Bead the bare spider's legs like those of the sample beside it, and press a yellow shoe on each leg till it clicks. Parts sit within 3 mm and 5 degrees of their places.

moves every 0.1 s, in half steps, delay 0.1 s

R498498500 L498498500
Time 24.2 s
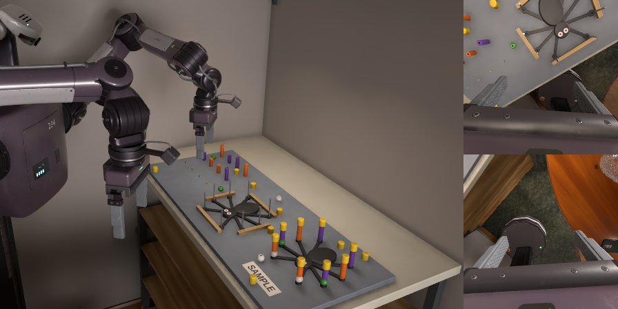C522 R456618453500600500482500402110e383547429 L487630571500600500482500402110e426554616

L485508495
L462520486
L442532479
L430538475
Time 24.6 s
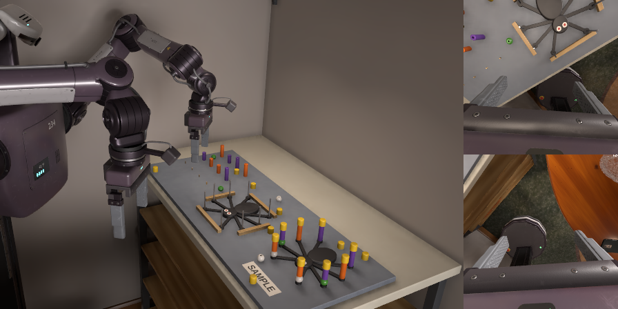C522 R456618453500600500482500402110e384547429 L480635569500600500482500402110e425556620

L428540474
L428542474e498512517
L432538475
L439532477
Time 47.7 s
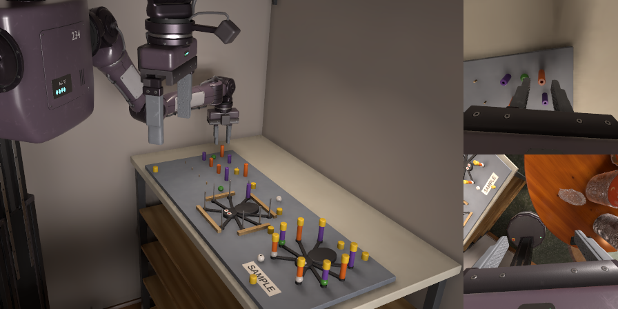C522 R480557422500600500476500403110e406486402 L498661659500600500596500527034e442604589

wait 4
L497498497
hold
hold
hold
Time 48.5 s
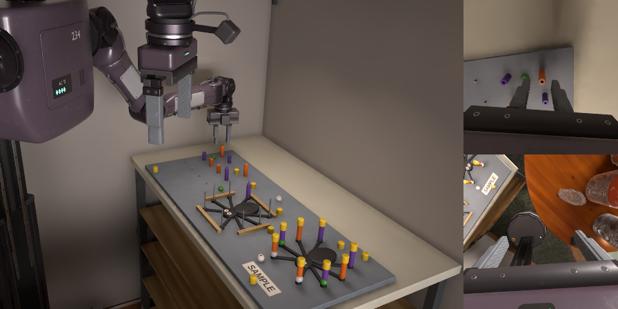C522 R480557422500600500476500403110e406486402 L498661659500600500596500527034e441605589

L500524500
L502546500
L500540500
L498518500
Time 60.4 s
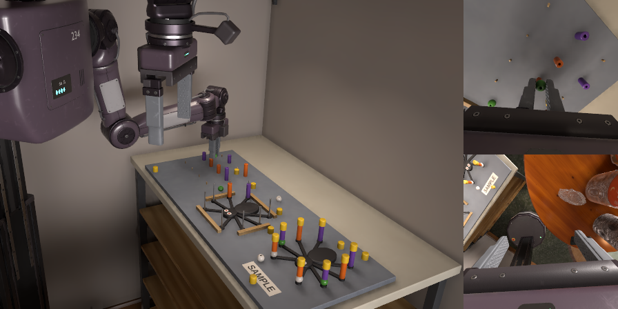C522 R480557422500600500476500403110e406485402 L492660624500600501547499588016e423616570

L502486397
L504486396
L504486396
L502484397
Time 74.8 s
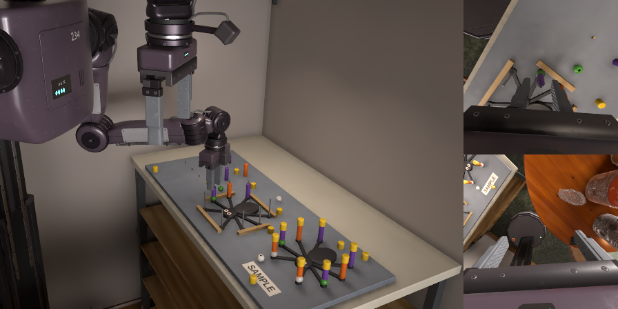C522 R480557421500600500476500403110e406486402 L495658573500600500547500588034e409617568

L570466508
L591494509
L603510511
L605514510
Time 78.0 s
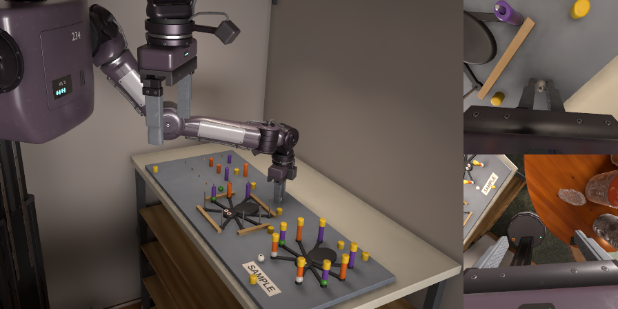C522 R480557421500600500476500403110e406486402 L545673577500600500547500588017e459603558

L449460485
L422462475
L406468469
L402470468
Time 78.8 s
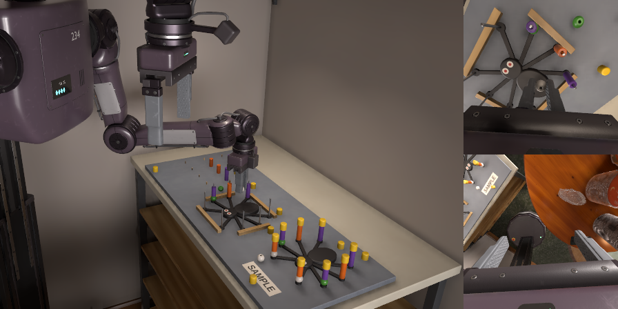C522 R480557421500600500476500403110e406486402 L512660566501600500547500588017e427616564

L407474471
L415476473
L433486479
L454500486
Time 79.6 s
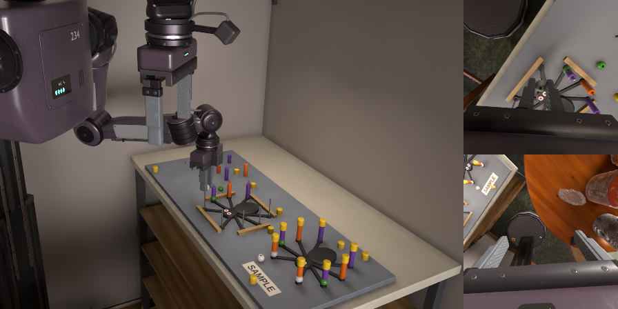C522 R480557421500600500476500403110e407486402 L488656559500600500547500588017e404615573

L498500500
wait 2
L496504501
L495508503
L493512504
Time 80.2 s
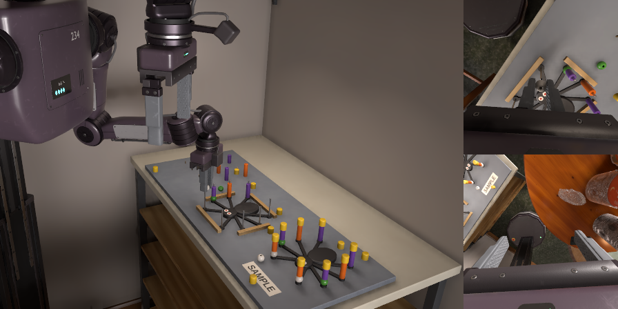C522 R480557421500600500476500403110e406486402 L488656559500600500547500588017e404615573

L493512504
L495514503
L498522500
L500540498
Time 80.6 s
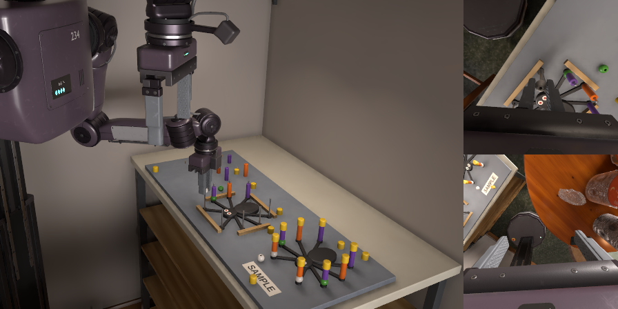C522 R480557421500600500476500403110e406486402 L487660559500600500547500588017e402616570

L500552500
L498548500
L498534500
L498516500
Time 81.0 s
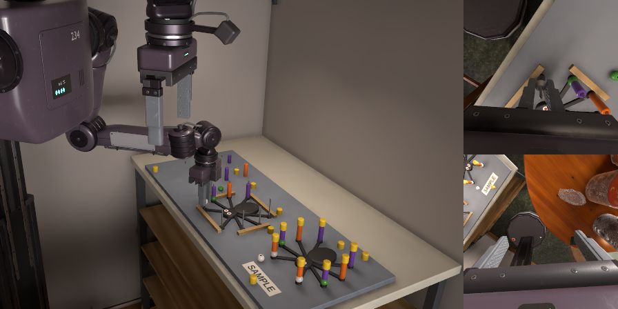C522 R480557421500600500476500403110e406486402 L488669559499600500547500588017e401617564

L498504500
hold
hold
L498498500500500500517
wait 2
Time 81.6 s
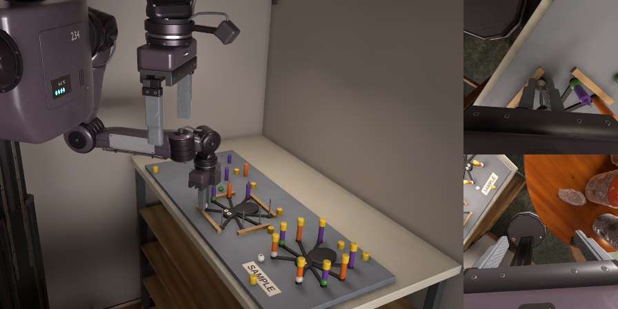C522 R480557421500600500476500403110e406486402 L487671559500600500547500588017e401617563

hold
hold
hold
L500494500
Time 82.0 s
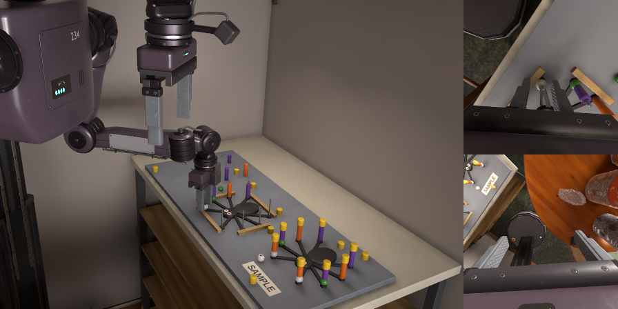C522 R480557421500600500476500403110e406486402 L487671559500600500547500588034e401617563

L500472500
L499444502
L498422509
L498414517
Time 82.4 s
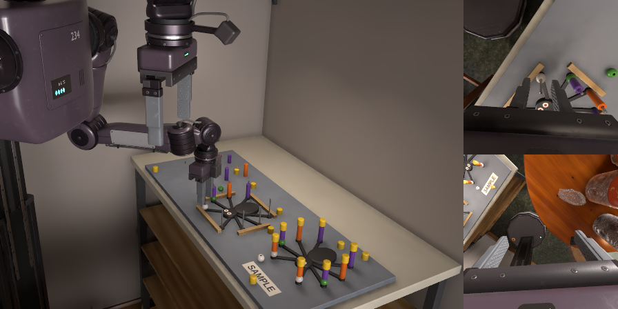C522 R480557421500600500476500403110e406486402 L488663559500600500547500588034e402616568

L498438542e508496525
L500466568
L500492588
L501508598
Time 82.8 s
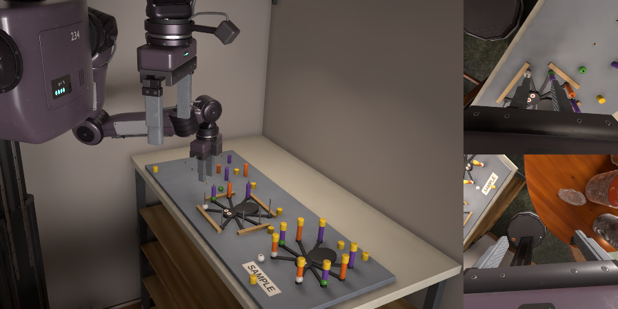C522 R480557421500600500476500403110e406486402 L488651573500600500547500588034e403615573

L499516601
L500516603
L500516603
L502514602
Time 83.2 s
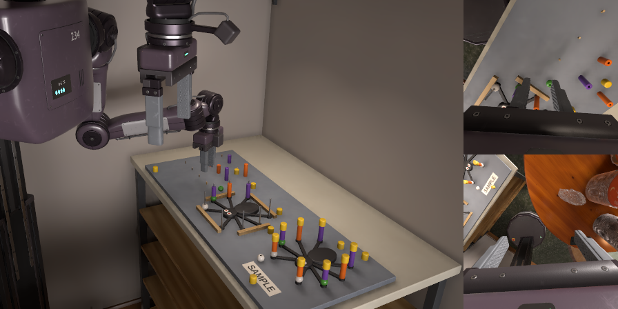C522 R480557421500600500476500403110e406486402 L488655595500600500547501588034e407617569

L501514600
L502514602
L500514603
L499514601
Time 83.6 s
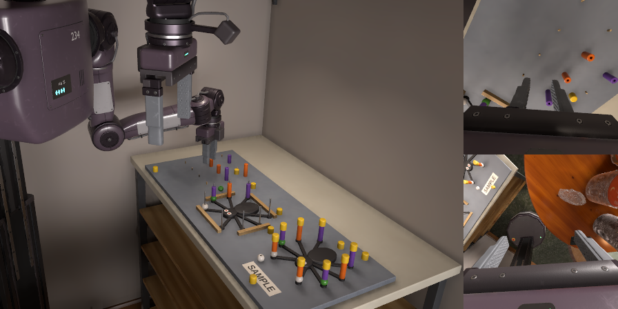C522 R480557421500600500476500403110e406486402 L489658615500600499547501588034e414617569

L499514593
L500514578
L501518557
L500520535
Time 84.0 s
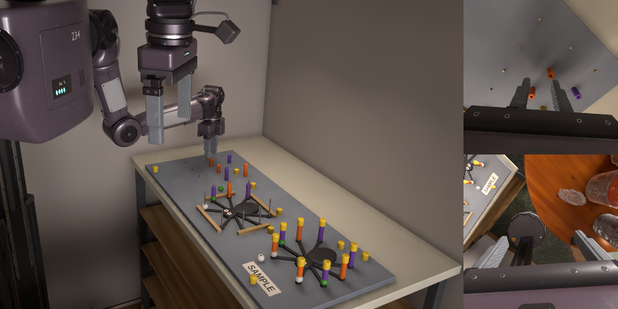C522 R480557422500600500476500403110e406486402 L489663635500600499547501588034e427615574

L497512515
hold
hold
hold
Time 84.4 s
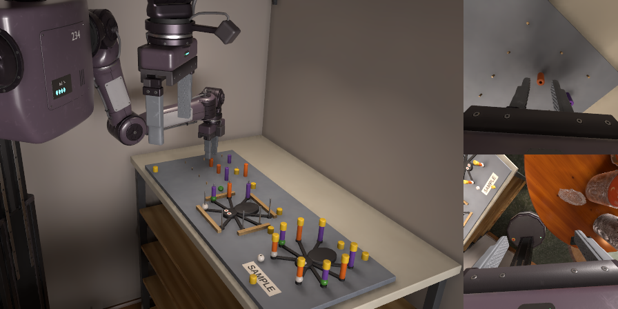C522 R480557422500600500476500403110e406486402 L489665637500600500547500588034e428615574

hold
hold
L500518498
L500536498
L500534498
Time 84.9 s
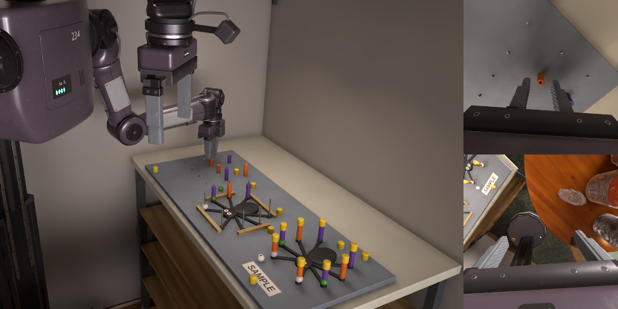C522 R480557422500600500476500403110e406486402 L489666637500600500547500588034e428615574

L500520498
hold
L498500499
hold
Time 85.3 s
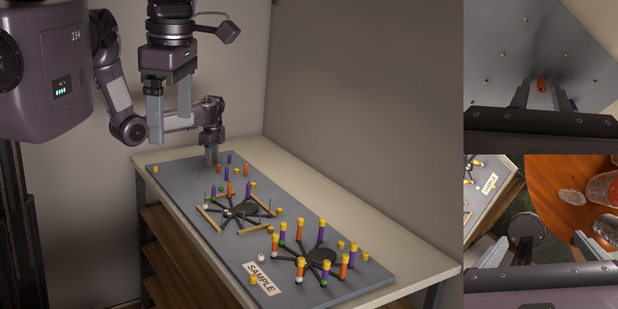C522 R480557422500600500476500403110e406486402 L490672637500600500547500588034e430615572

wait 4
L498496499
hold
hold
hold
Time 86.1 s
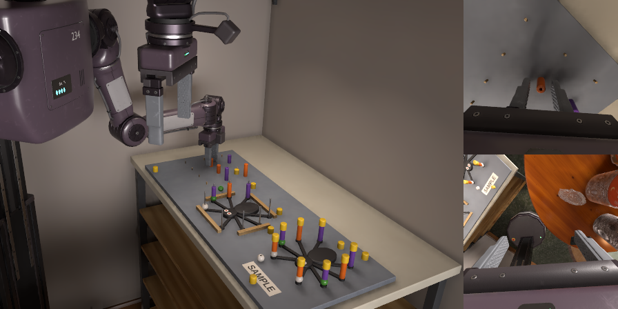C522 R480557422500600500476500403110e406486402 L489671637500600500547500588034e430615572

L498498499500500500466
hold
hold
L498498500
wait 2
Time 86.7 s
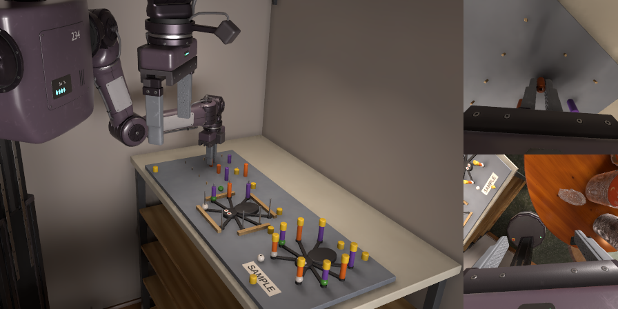C522 R480557422500600500476500403110e406486402 L489671637500600500547500588012e430615572

L500482498
L499454496
L498438482
L496442458
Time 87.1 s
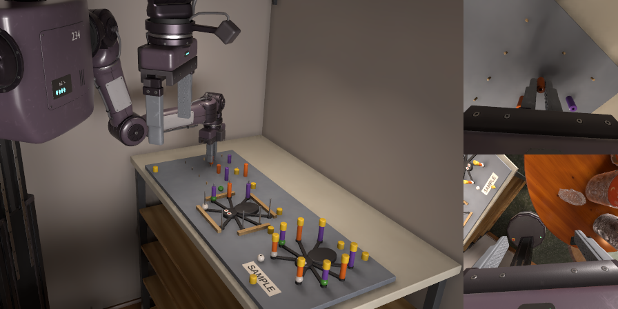C522 R480557422500600500476500403110e406486402 L490665637500600500547500588012e427615574

L496458431
L497474408
L496484396
L495488392
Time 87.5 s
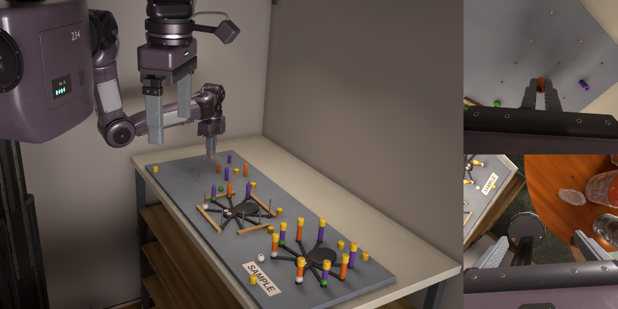C522 R480557422500600500476500403110e406486402 L489657620500600501547500588012e416616571

L497488392
L498488394
L498486396e467498498
L498486394
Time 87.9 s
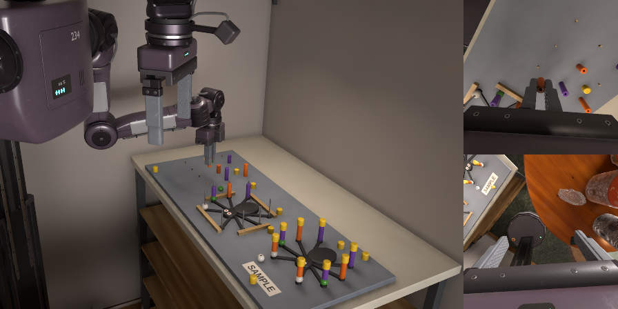C522 R480557421500600500476500403110e406486402 L489655600500600501547499588012e409616571

L498486394
L496486396
L497488400
L499490408
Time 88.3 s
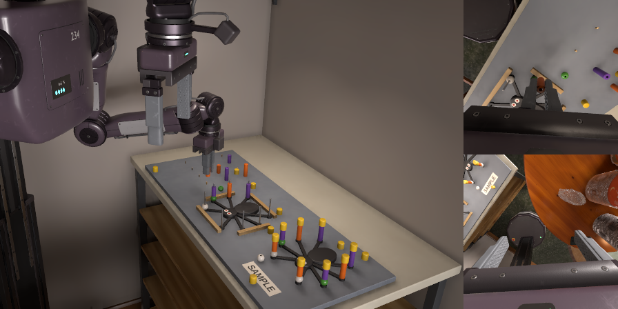C522 R480557421500600500476500403110e406486402 L489652574500600501547499588012e404615574

L499496426
L499508451
L500512473
L500508490
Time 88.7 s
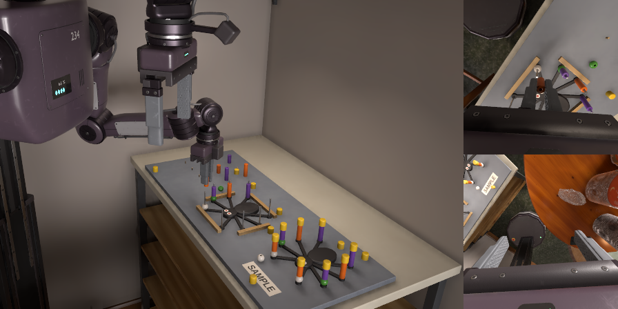C522 R480557421500600500476500403110e406486402 L488652559500600500547500588012e405615575

hold
hold
hold
hold
hold
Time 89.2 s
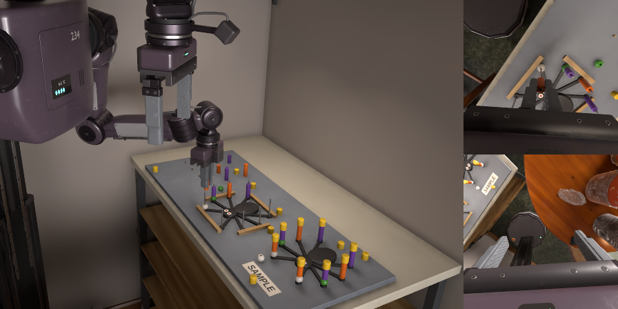C522 R480557421500600500476500403110e406486402 L489653559500600500547500588012e405615575

L499500502
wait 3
L494504501
L492510502
L493512504
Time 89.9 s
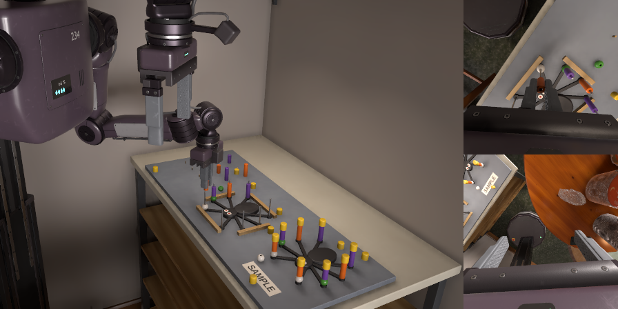C522 R480557421500600500476500403110e406486402 L488654559500600500547500588012e405615575

L493512504
L496514501
L500520500
L500530500
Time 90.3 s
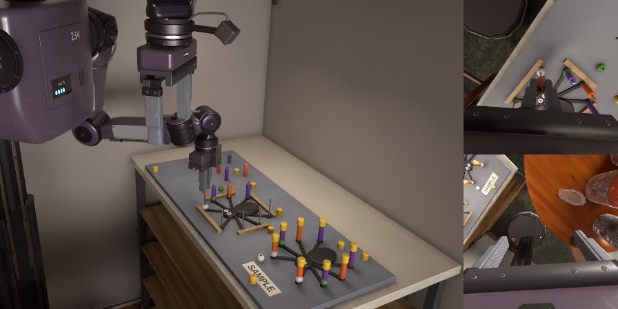C522 R480557421500600500476500403110e406486402 L488658559500600500547500588012e403615572

L498538500
L498534500
L498524500
L498512500
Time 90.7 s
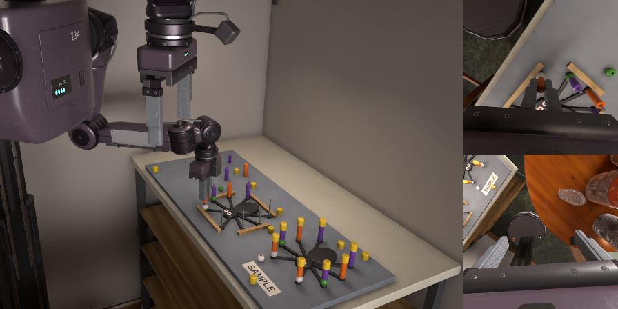C522 R480557421500600500476500403110e406486402 L488665559500600500547500588012e402616567

hold
L498500500
hold
L498500500500500500522
hold
L498498500
hold
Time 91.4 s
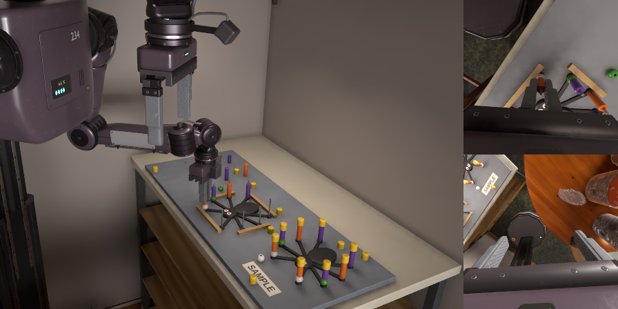C522 R480557421500600500476500403110e406486402 L488666559500600500547500588012e402616567

hold
hold
L498494500
L500470500
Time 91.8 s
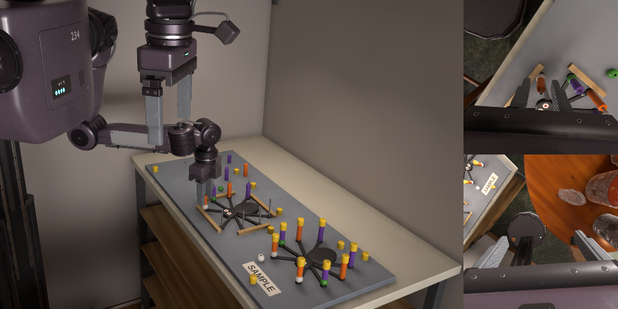C522 R480557421500600500476500403110e406486402 L488666559500600500547500588034e402616567

L503446495
L512440481500498498500
L526450461500496500500
L541474437500496500500
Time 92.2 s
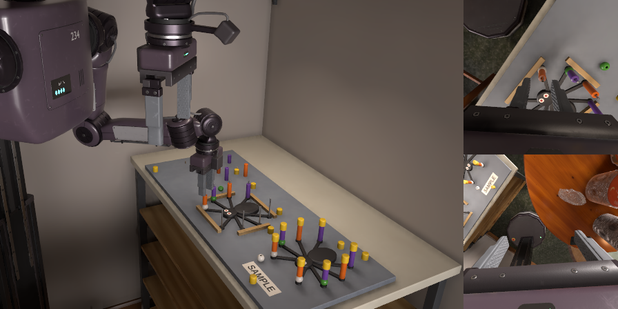C522 R480557421500600500476500403110e406486402 L489657557500600500546499589034e405615573

L551498420500496500500
L554510415498494500500
L554512415498494500500
L552512416500494498500
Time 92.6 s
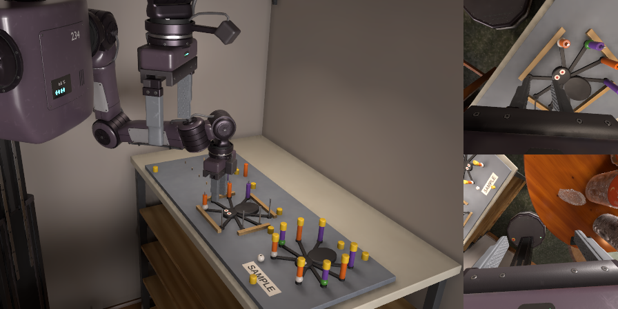C522 R480557421500600500476500403110e406486402 L501655539499600500542500591034e424616568

L552510416500494498500
L554512415500494498500
L554512415500494498500
L554512415498496500500
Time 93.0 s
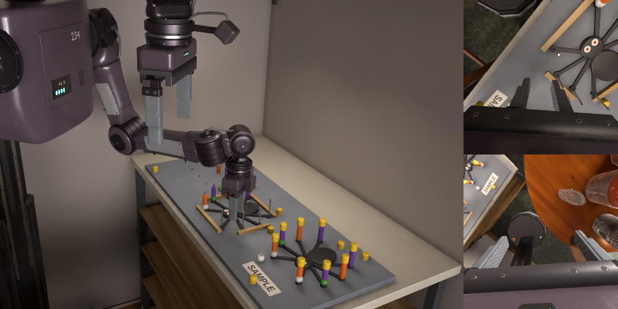C522 R480557421500600500476500403110e406486402 L512658523500600501539499592034e434615559

L553514418498496500500
L545522428500496498500
L536532442500496498500
L521536466
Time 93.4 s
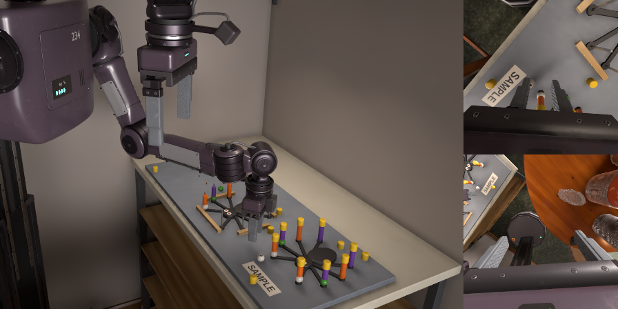C522 R480557421500600500476500403110e406486402 L525663503499600501535499594034e447608539

L507534486
L500522498
hold
L497500503
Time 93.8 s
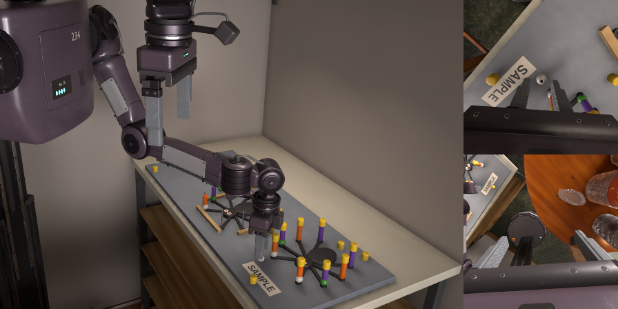C522 R480557421500600500476500403110e406486402 L527668499500600501534499594034e447607535

hold
hold
L499498502
L499498504
L499498506
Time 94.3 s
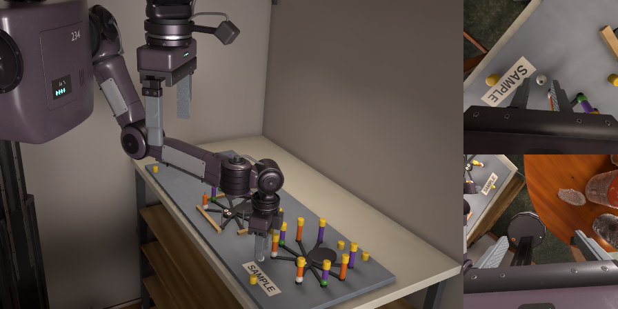C522 R480557421500600500476500403110e406486402 L527669499500600501534500594034e447607535

hold
L499498502
hold
hold
L497512503
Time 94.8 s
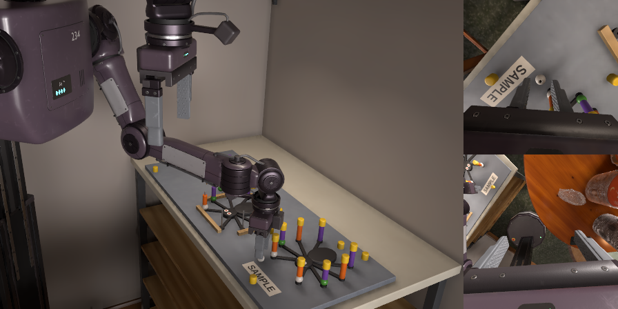C522 R480557421500600500476500403110e406486402 L527669500500600501534500594034e447607535

L497524503
L497524503
L499516502
L499508502
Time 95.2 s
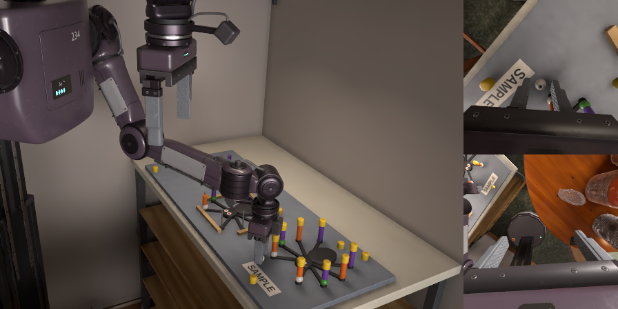C522 R480557421500600500476500403110e406486402 L527673500500600501535500594034e446607533

hold
hold
L499498502500500498466
hold
hold
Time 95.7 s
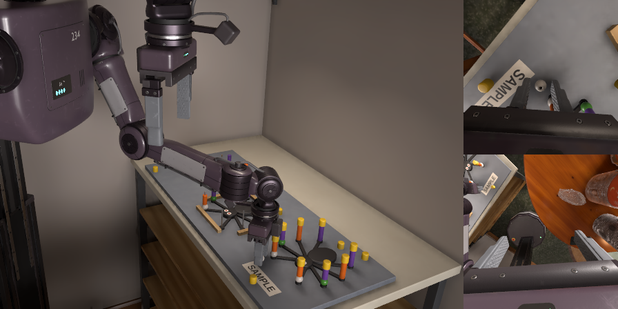C522 R480557421500600500476500403110e406486402 L527674500500600500535500594034e446607533

hold
hold
hold
hold
